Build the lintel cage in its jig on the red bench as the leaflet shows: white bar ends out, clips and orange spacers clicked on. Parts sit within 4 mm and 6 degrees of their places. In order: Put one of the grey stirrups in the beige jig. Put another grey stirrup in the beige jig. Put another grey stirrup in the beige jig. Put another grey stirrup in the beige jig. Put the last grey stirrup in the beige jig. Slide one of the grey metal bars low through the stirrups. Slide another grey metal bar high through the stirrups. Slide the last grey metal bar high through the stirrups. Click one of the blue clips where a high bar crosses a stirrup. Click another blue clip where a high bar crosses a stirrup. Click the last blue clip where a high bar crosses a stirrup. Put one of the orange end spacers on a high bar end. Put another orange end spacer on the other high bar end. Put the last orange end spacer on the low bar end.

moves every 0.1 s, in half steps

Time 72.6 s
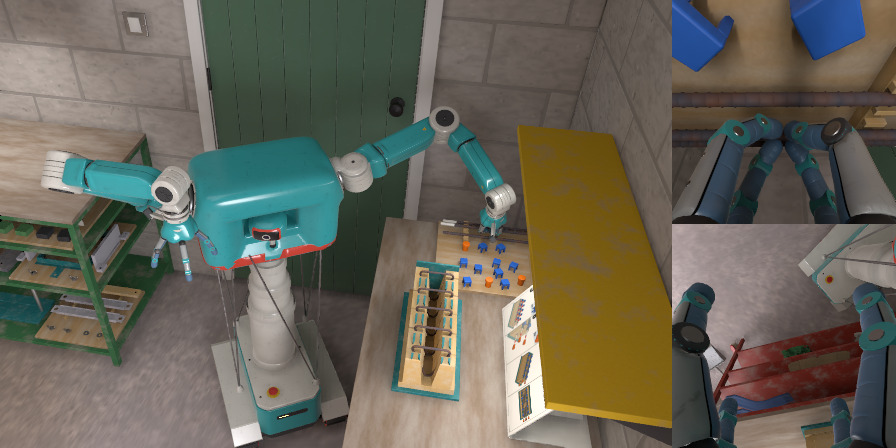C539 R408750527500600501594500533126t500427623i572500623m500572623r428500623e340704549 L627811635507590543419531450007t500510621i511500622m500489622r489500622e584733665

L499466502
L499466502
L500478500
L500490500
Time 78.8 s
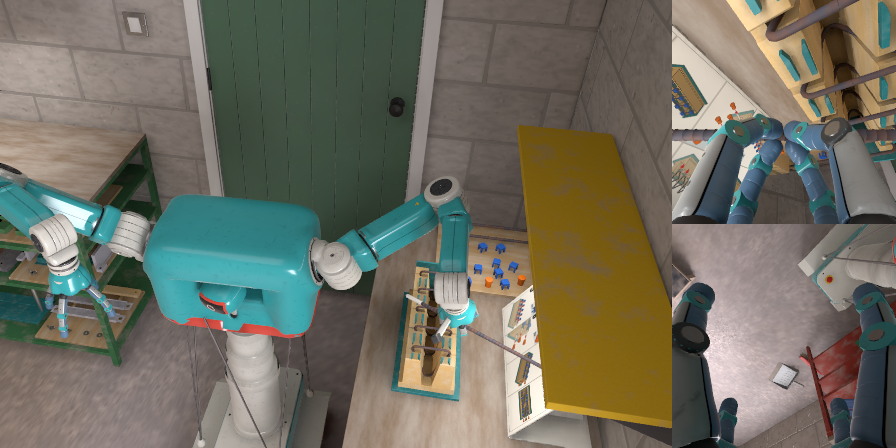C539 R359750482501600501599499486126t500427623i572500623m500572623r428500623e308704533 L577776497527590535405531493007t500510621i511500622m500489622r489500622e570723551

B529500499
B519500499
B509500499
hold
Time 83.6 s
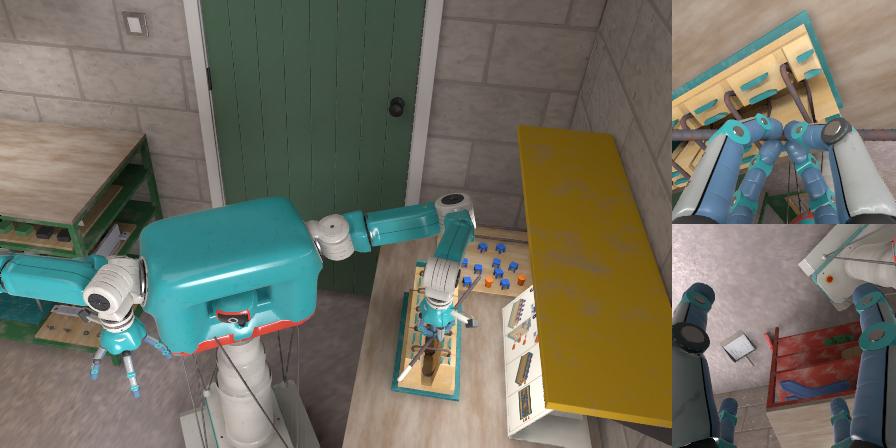C539 R398750445500600501593499536126t500427623i572500623m500572623r428500623e329703464 L561778490507599510515509402007t500510621i511500622m500489622r489500622e578737553

L483498421487466487500
L486498421487468487500
L487498422486470489500
L489498423486470489500
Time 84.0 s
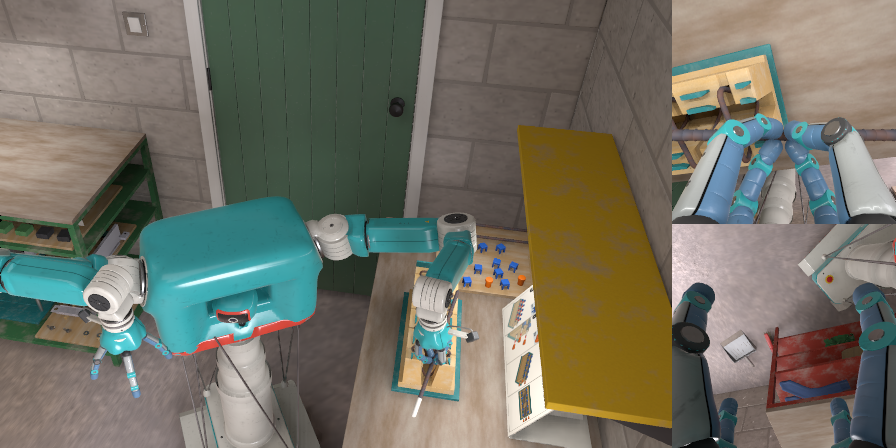C539 R398750445500600501593500536126t500427623i572500623m500572623r428500623e329703464 L558778472514599502540496408007t500510621i511500622m500489622r489500622e576740537

L492498428487472487500
L494498445490478490500
L496496466494486495500
L498496486497494498500
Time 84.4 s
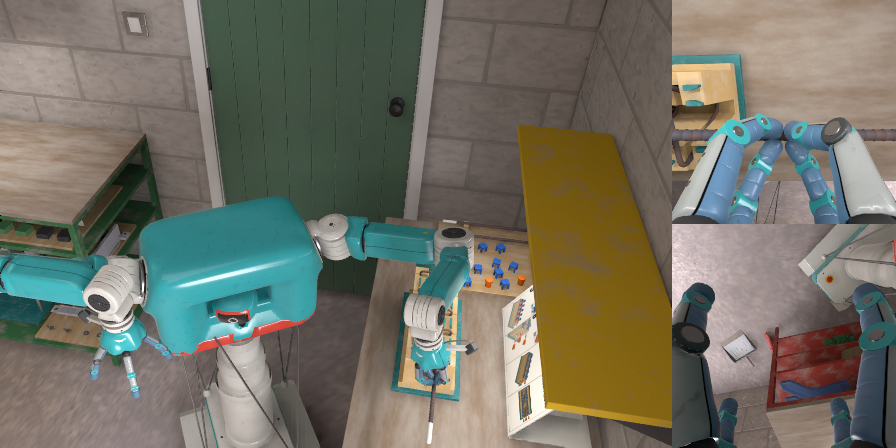C539 R398750445500600501593499536126t500427623i572500623m500572623r428500623e329703464 L557778459520598498554487417007t500510621i511500622m500489622r489500622e573741526

hold
hold
hold
hold
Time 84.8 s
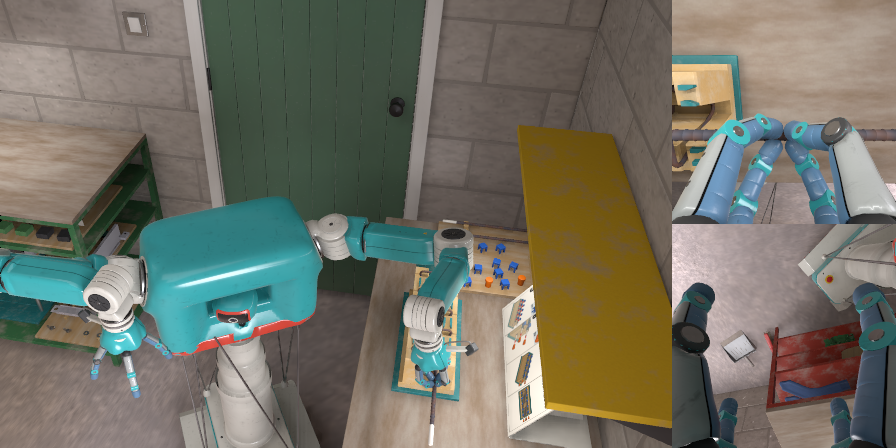C539 R398750445500600501593499536126t500427623i572500623m500572623r428500623e329703464 L557778458521598497555486417007t500510621i511500622m500489622r489500622e573741526

hold
L498496503
hold
hold
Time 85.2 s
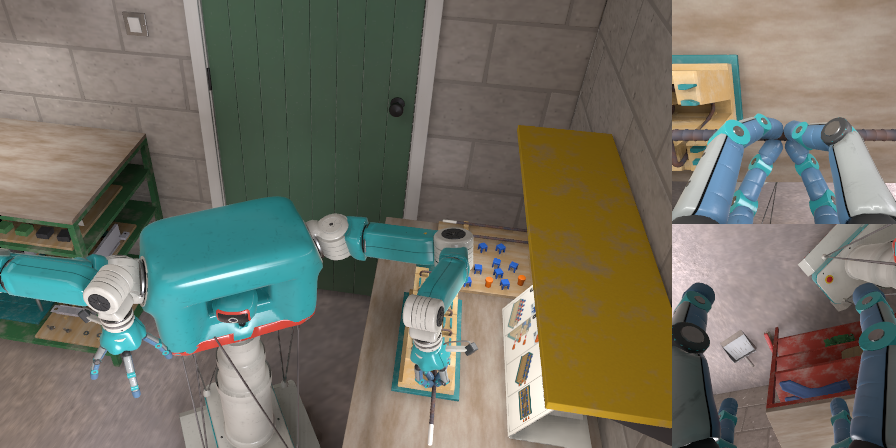C539 R398750445500600501593499536126t500427623i572500623m500572623r428500623e329703464 L557778459521598497555486417007t500510621i511500622m500489622r489500622e573741526

hold
L497496490e495494491
L491498475e487488477
L484502452e478488460
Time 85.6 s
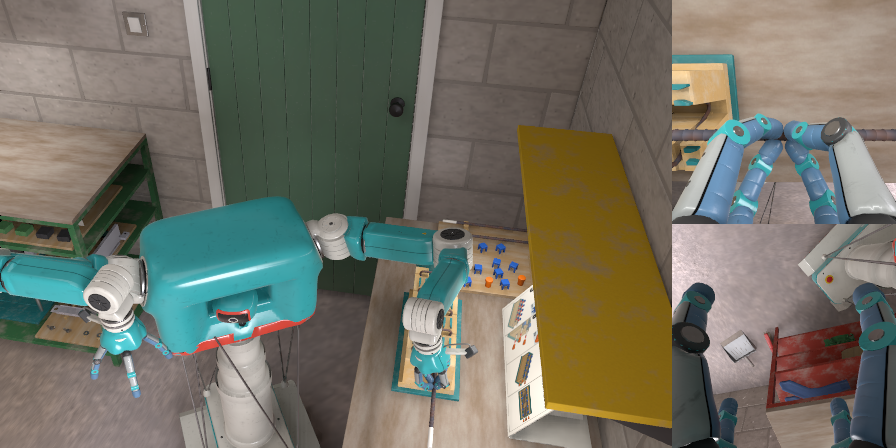C539 R398750445500600501593500536126t500427623i572500623m500572623r428500623e329703464 L556779456521598497555486417007t500510621i511500622m500489622r489500622e572740523

L483504431e467496439
L478504414498498499500
L475508408
L477512416497500500500
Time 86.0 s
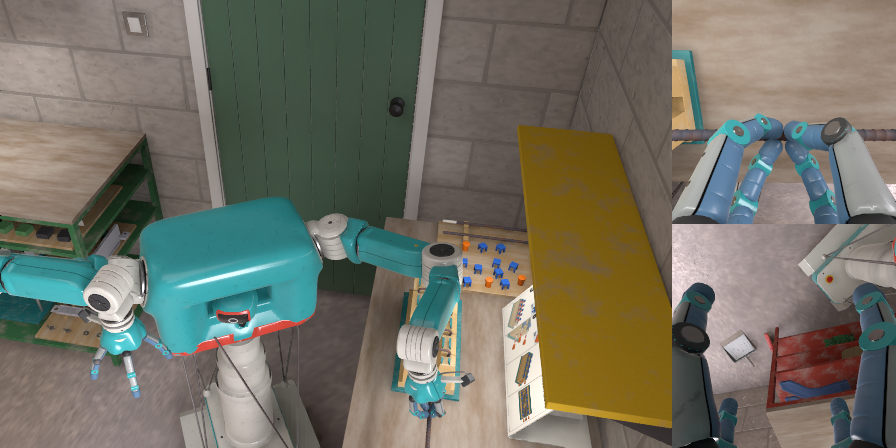C539 R398750445500600501593500536126t500427623i572500623m500572623r428500623e329703464 L552781438521598497555486418007t500510621i511500622m500489622r489500622e562740507

L480520431
L489538459
L493558482
L500570503
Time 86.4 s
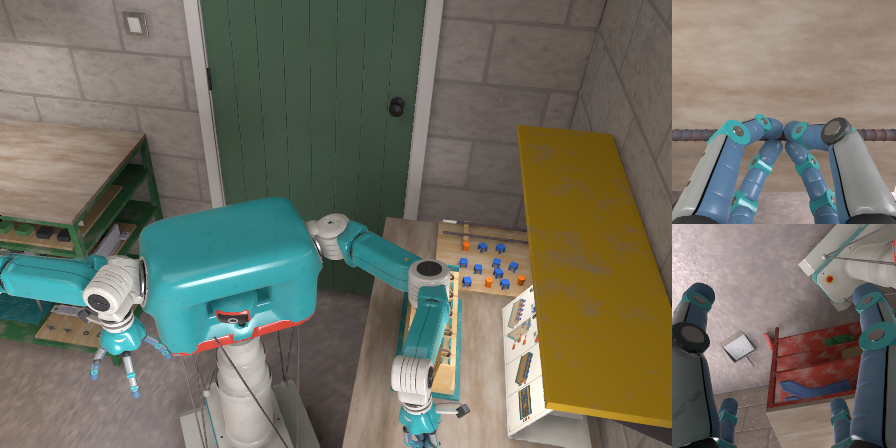C539 R398750445500600501593499536126t500427623i572500623m500572623r428500623e329703464 L549790427520598497555486418007t500510621i511500622m500489622r489500622e555745499

L502570517
L505552539
L509530560
L515518582
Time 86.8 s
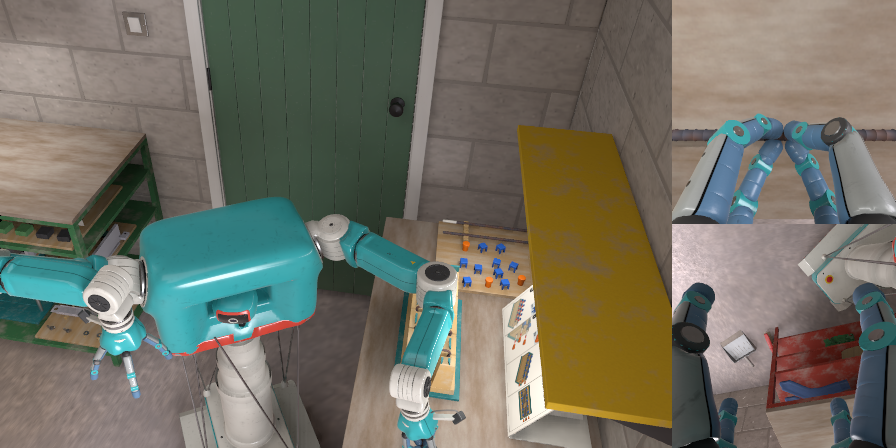C539 R398750445500600501593499536126t500427623i572500623m500572623r428500623e329704464 L550802435521598496555485418007t500510621i511500622m500489622r489500622e562751506

L516514596
L515512598
L515510592
L514508579
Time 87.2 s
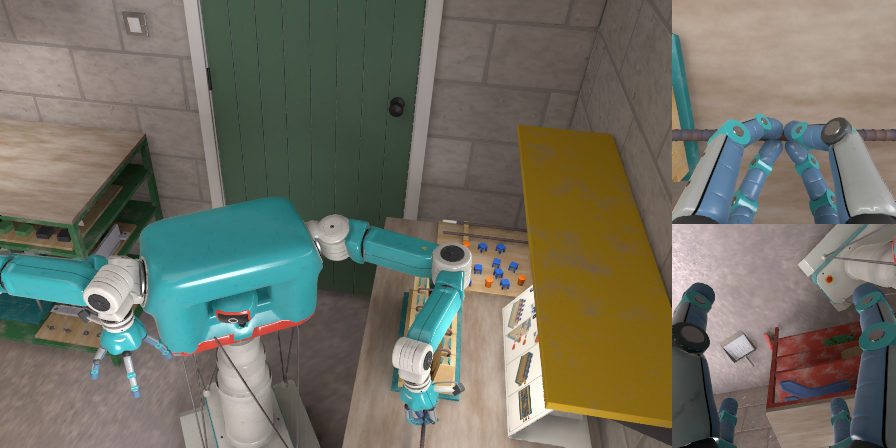C539 R398750445500600501593499536126t500427623i572500623m500572623r428500623e329704464 L554806455521598496555485418007t500510621i511500622m500489622r489500622e573750524

L511508564
L508508555
L508508552503500500500
L507510541508500499500
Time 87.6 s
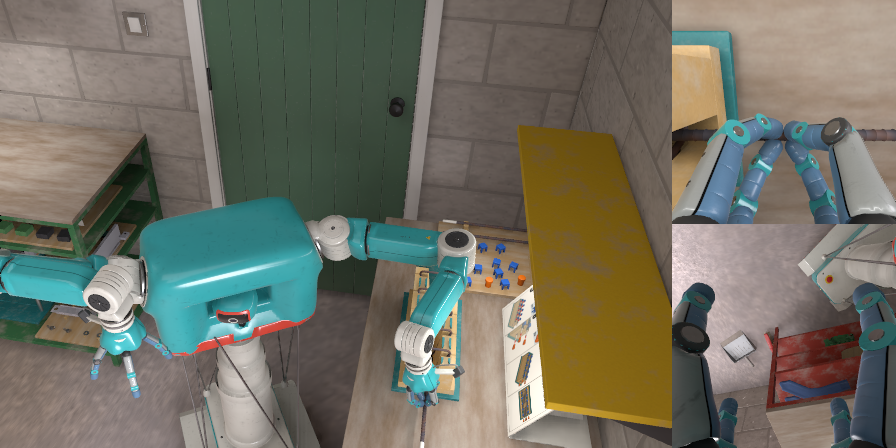C539 R398750445500600501593499536126t500427623i572500623m500572623r428500623e329703464 L556809468521598496555485418007t500510621i511500622m500489622r489500622e577749535

L503512525514500498500
L501512511520500498500
L500510503524500496500
L498504499515500497500
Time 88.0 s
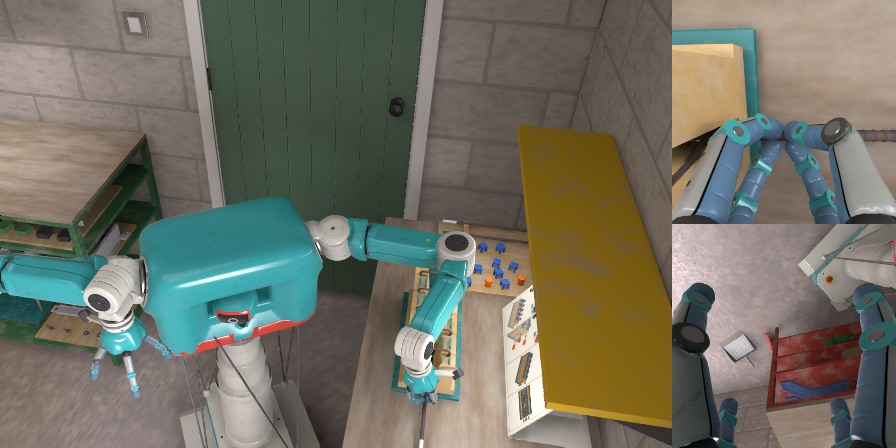C539 R398750445500600501593500536126t500427623i572500623m500572623r428500623e329703464 L557812472523597510555495417007t500510621i511500622m500489622r489500622e576751531

hold
hold
L499496502t500478484i466500471m500533472r534500471
Lt500492495i486500492m500513492r514500492
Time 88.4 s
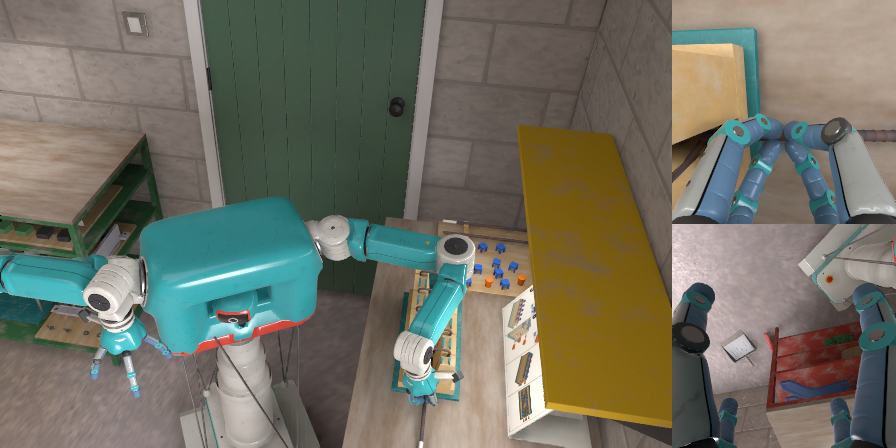C539 R398750445500600501593499536126t500427623i572500623m500572623r428500623e329703464 L557813472523597512555497417007t500510621i511500622m500489622r489500622e576751530

Lt500501500i501500500m500499500r499500500
Lt500502500i502500500m500498500r498500500
Lt500503500i503500500m500497500r497500500
Lt500504500i504500500m500496500r496500500
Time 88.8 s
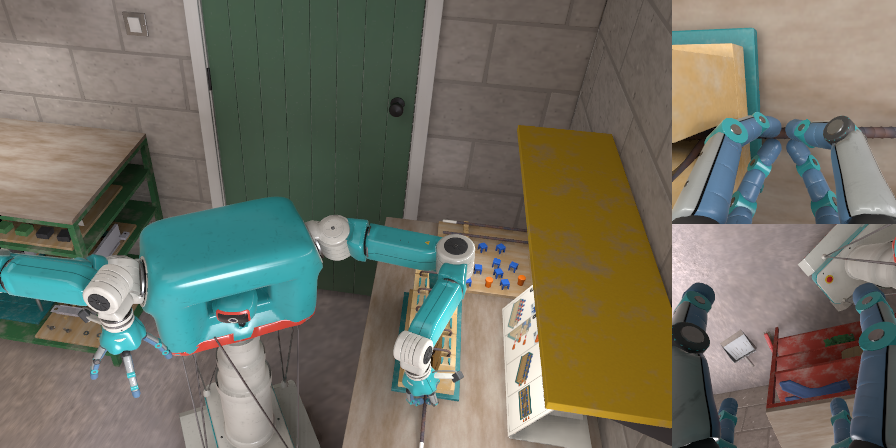C539 R398750445500600501593499536126t500427623i572500623m500572623r428500623e329703464 L557812472523597512555497417011t500512621i513500623m500487622r487500623e576751530

Lt500509501i509500500m500492500r491500500
hold
Lt500505502m500495501
Lt500502501m500497501
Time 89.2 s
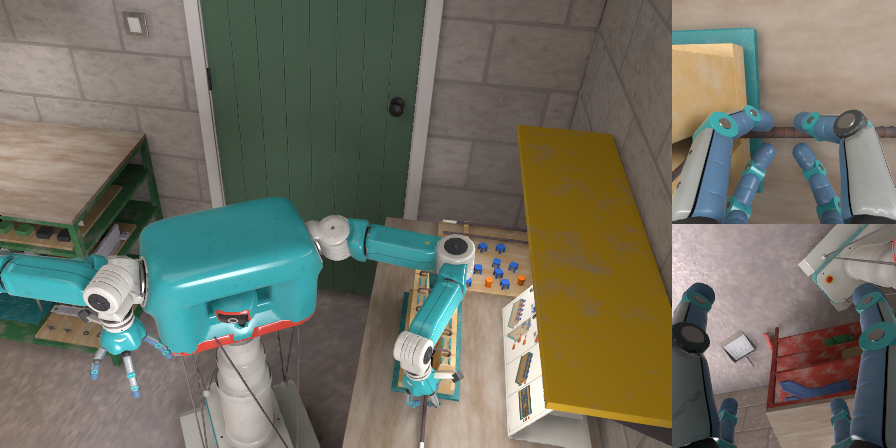C539 R398750445500600501593499536126t500427623i572500623m500572623r428500623e329703464 L557813472523597512555497417027t500520622i521500623m500480622r480500623e576751530

Lt500501501
hold
Lt500501500
hold
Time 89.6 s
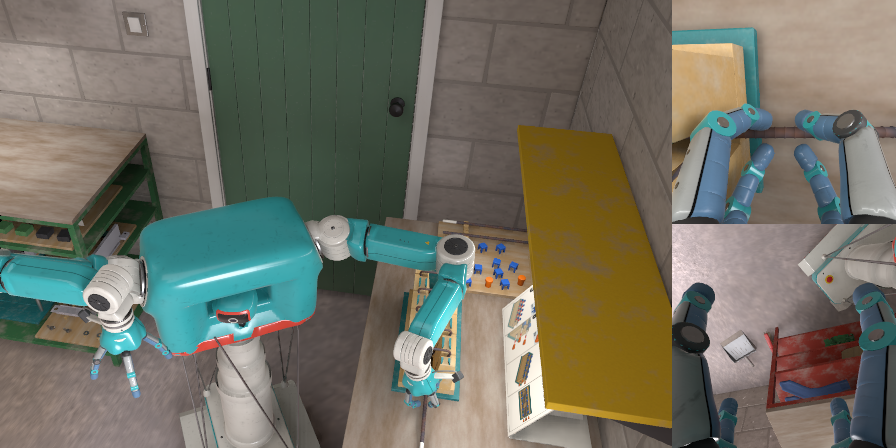C539 R398750445500600501593499536126t500427623i572500623m500572623r428500623e329703464 L557813472523597512555497417029t500521623i522500623m500479623r478500623e576751530

hold
L499500492
L496502479
L493504464e485500463
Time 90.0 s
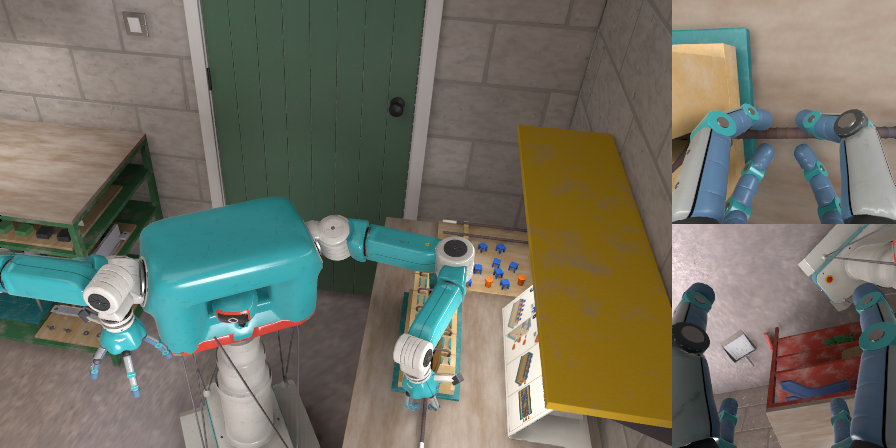C539 R398750445500600501593499536126t500427623i572500623m500572623r428500623e329703464 L556813469523597512555497417030t500522623i522500623m500479623r478500623e575752528

L490504454e483506459
L491502460e486512466
L495502474e488506476
L500498487
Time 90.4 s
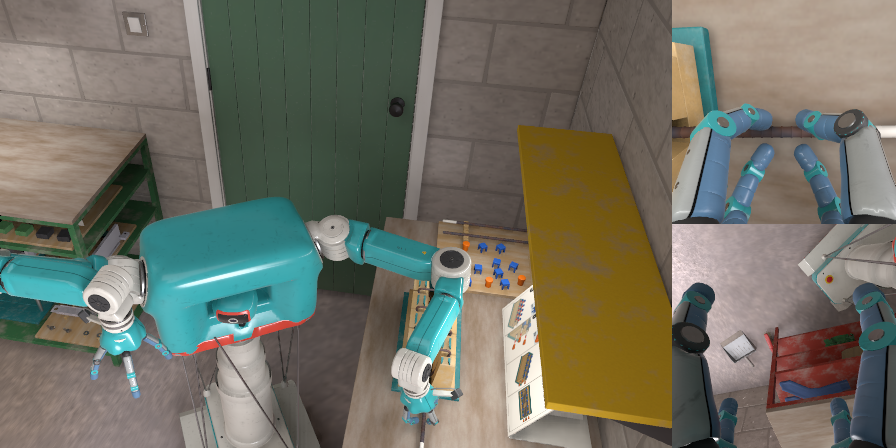C539 R398750445500600501593499536126t500427623i572500623m500572623r428500623e329703464 L555814461523597512555497417030t500522623i522500623m500479623r478500623e572753520

L498498499
hold
hold
L502498501
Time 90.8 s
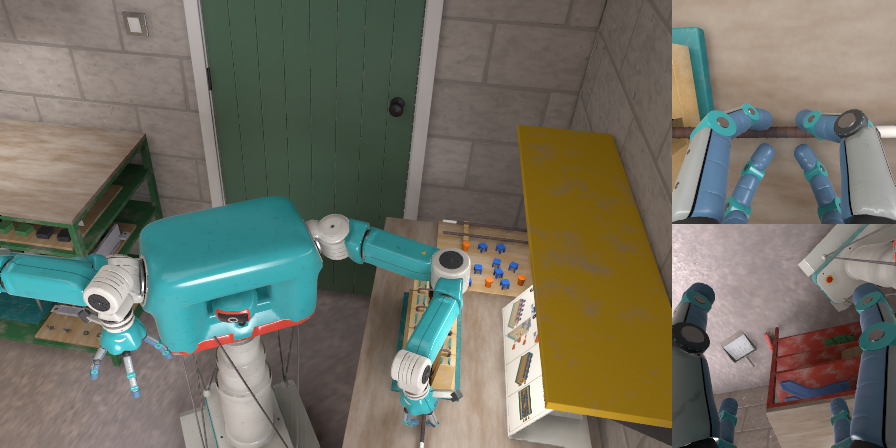C539 R398750445500600501593499536126t500427623i572500623m500572623r428500623e329703464 L555815460523597512555497417030t500522623i522500623m500479623r478500623e572753520

L503500502t500496500i497500500m500504500r503500500
Li496500500m500505500r504500500
Lt500495500m500505500
Lt500495500i496500500m500505500r504500500
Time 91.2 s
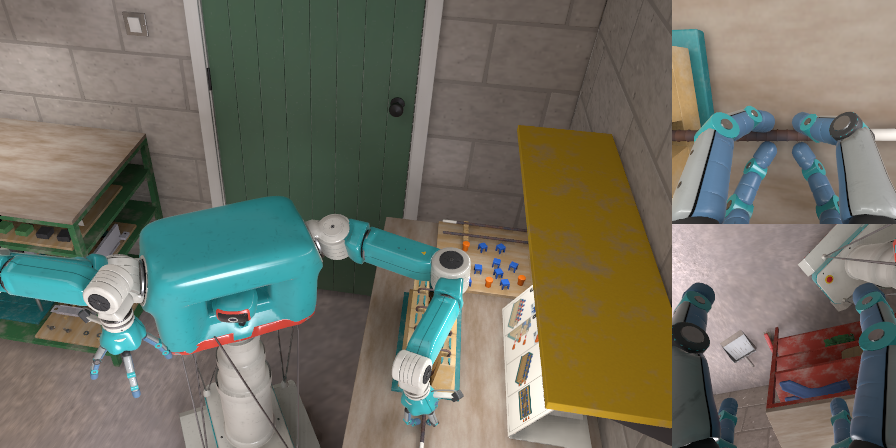C539 R398750445500600501593499536126t500427623i572500623m500572623r428500623e329703464 L555815460523597512555497417022t500518623i519500623m500483623r481500623e572753520

Lt500495500i496500500m500505500r504500500
L500498500t500495500i496500500m500505500r504500500
Lt500501500i496500500r504500500
Li496500500m500501499r504500500
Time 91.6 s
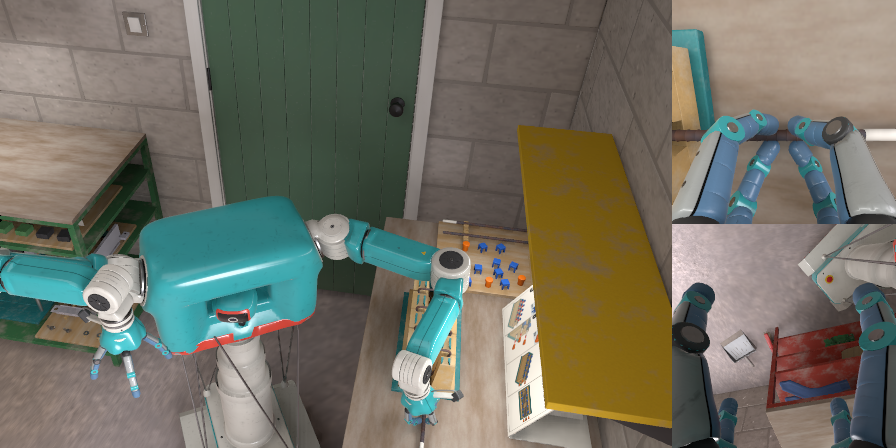C539 R398750445500600501593499536126t500427623i572500623m500572623r428500623e329703464 L555815460523597512555497417015t500514624i515500623m500486624r485500623e572753520

Lt500501500i495500500r505500500
Lt500491496i491500495m500512494r509500495
Lt500478487i473500480m500530479r527500480
Lt500470477i462500463m500540463r538500463
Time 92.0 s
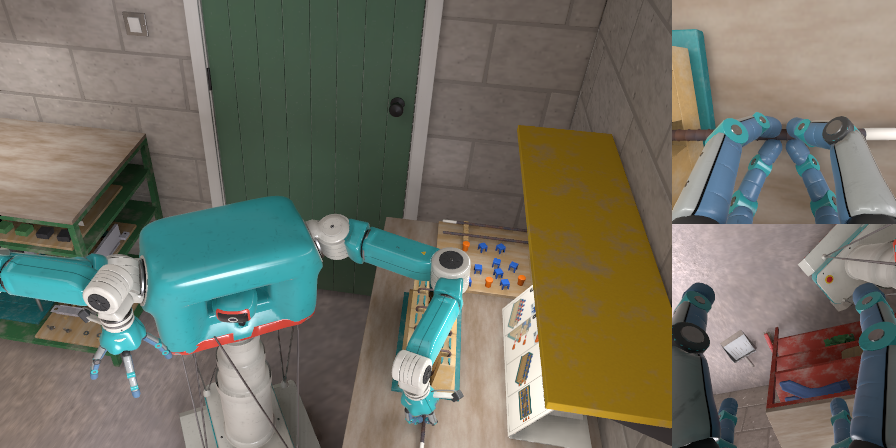C539 R398750445500600501593499536126t500427623i572500623m500572623r428500623e329703464 L555815460523597512555497417009t500511622i512500622m500489622r489500622e572753520

Lt500471476i461500459m500541458r538500460
Lt500472476i462500460m500540458
L499496504498500499500
L500486510492500501500
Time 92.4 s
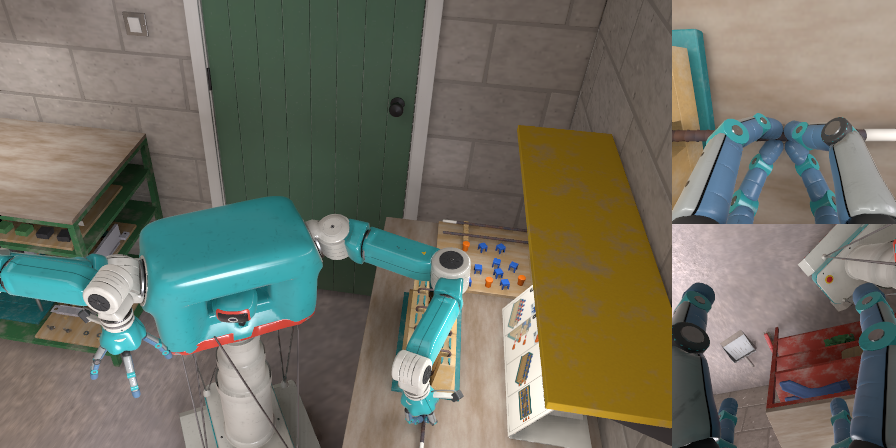C539 R398750445500600501593499536126t500427623i572500623m500572623r428500623e329703464 L555815460523597511555496417007t500510621i511500622m500490622r489500622e572753520

L501478518486500502500
L503474538483500502500
L506476551484500505500
L507482546488500503500
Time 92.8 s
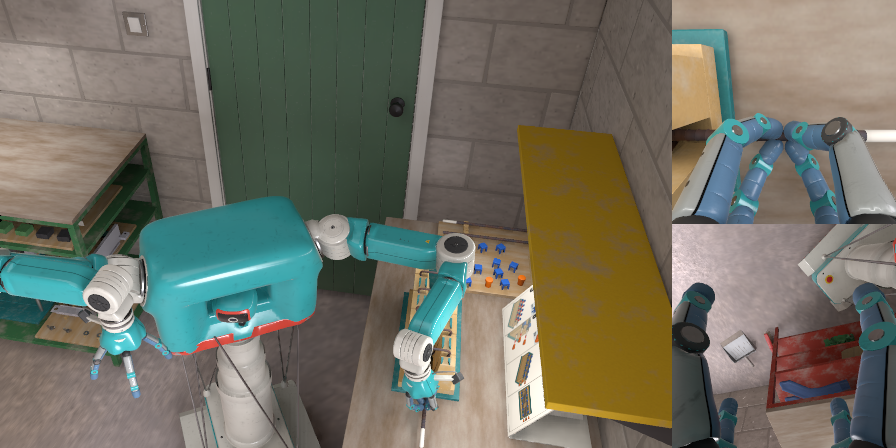C539 R398750445500600501593499536126t500427623i572500623m500572623r428500623e329703464 L556811467521598499555487418007t500510621i511500622m500490622r490500622e577750533

L506490535493500502500t500478484i468500473m500534471r532500473
L502496520t500492496i487500493m500514493r513500493
L501496506t500501500i501500500m500499500r499500500
Lt500502500i502500500m500498500r498500500
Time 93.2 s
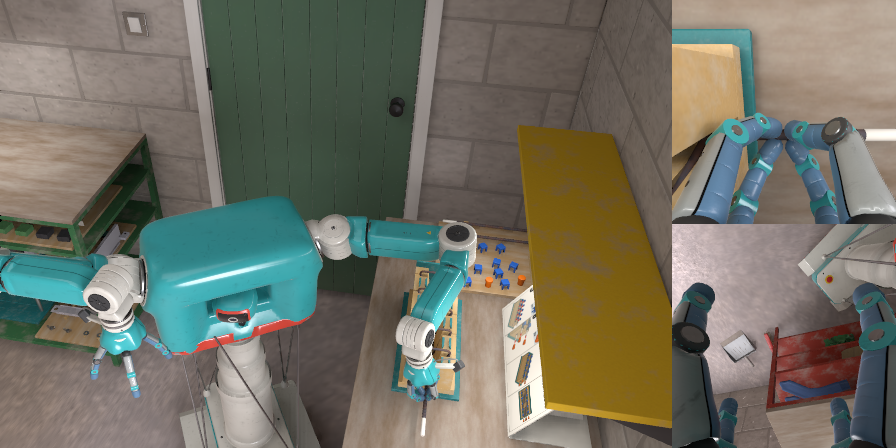C539 R398750445500600501593499536126t500427623i572500623m500572623r428500623e329703464 L557810472520598496555485418008t500511621i512500622m500489623r489500622e578748539

Lt500503500i503500500m500497500r497500500
Lt500504500i504500500m500496500r496500500
Lt500506501i506500500m500493500r494500500
Lt500505501r494500500
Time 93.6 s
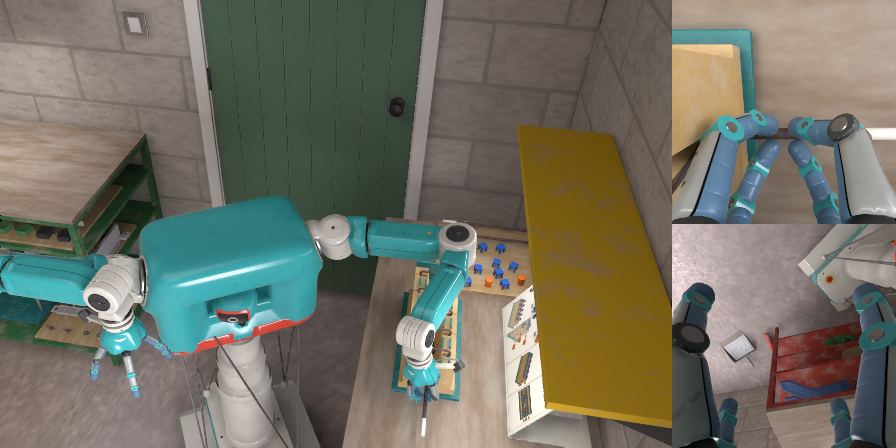C539 R398750445500600501593499536126t500427623i572500623m500572623r428500623e329703464 L557810472520598496555486418017t500515621i516500622m500485622r485500622e578748538

Lt500504502i504500501r495500501
Lt500503501m500497501
hold
hold
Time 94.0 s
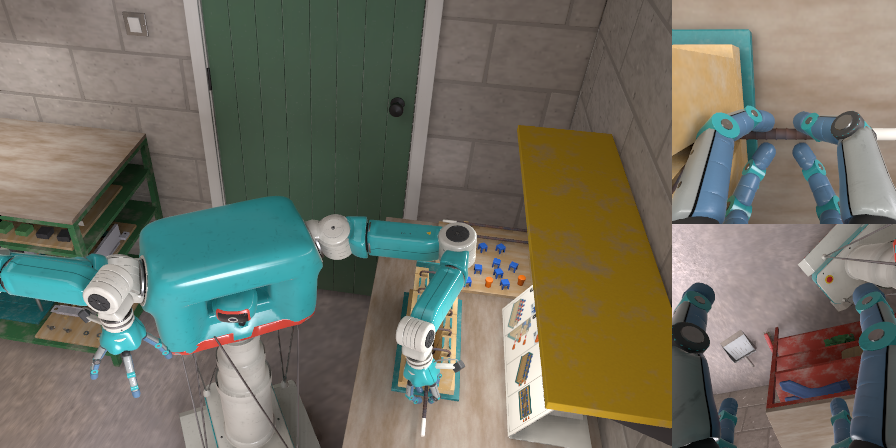C539 R398750445500600501593499536126t500427623i572500623m500572623r428500623e329703464 L557810472520598496555486418026t500520623i520500623m500480623r480500623e578748538

hold
hold
L499496502
L498488496501500511500
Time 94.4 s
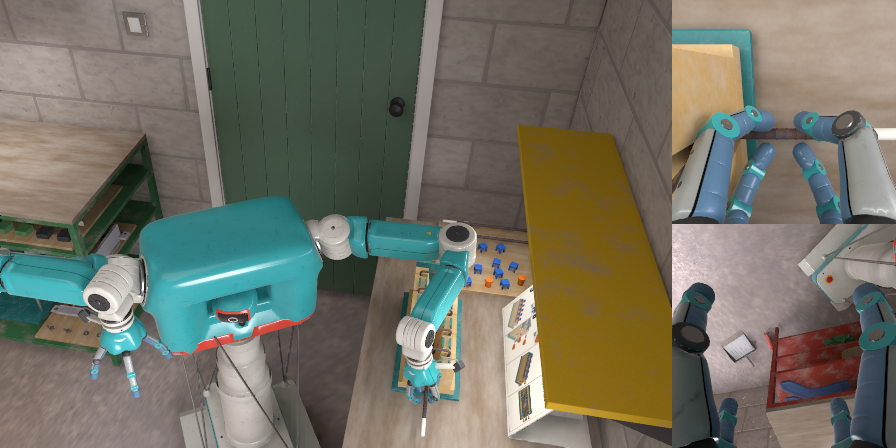C539 R398750445500600501593499536126t500427623i572500623m500572623r428500623e329703464 L557810472520598496555486418027t500520623i520500623m500480623r480500623e578748538

L499478489504500521500t500497500i496500500m500504500r504500500
L500474477506500525500t500496500i495500500m500505500r505500500
L495476461503500525500t500496500i495500500m500505500r505500500
L491486437502498517500t500496500i495500500m500506500r505500500
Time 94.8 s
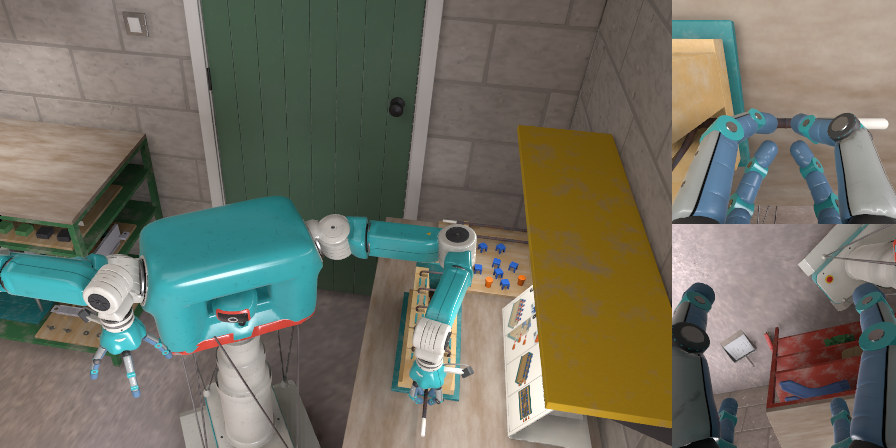C539 R398750445500600501593499536126t500427623i572500623m500572623r428500623e329703464 L556805466502600500557498418019t500516623i516500623m500484623r484500623e577749535

L485496418t500496500i495500500m500506500r505500500
L482498405t500496500i494500500m500506500r505500500
L484500404t500496501i494500500m500506500r505500500
L487504422t500496501i494500500m500506500r505500500
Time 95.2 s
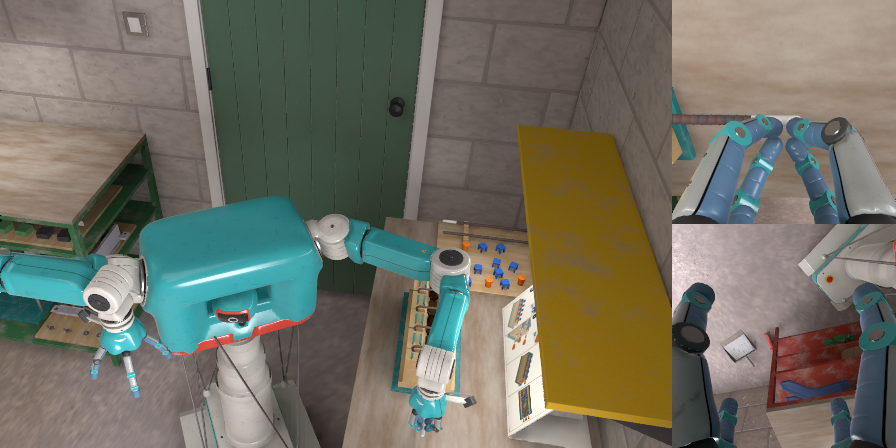C539 R398750445500600501593499536126t500427623i572500623m500572623r428500623e329703464 L552805446499600501557501418008t500512623i510500624m500490624r489500623e570752516

L490510447t500495500i494500500m500506500r506500500
L495518471t500494499i494500499m500506499r506500499
L497524490t500494499r506500499
L501518511t500496498i492500496m500508496r507500497
